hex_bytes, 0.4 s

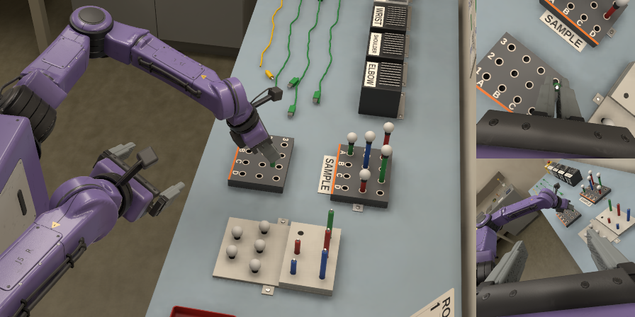R -144 852 890, 34 44 83, 78 37 -51, 94. L 72 1162 1271, 47 87 14, 30 -1 -95, 11. Camera 1264, 0 68 73, 100 0 0

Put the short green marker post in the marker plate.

8007FF8018008008000007F436982E8D37F26B0FFF
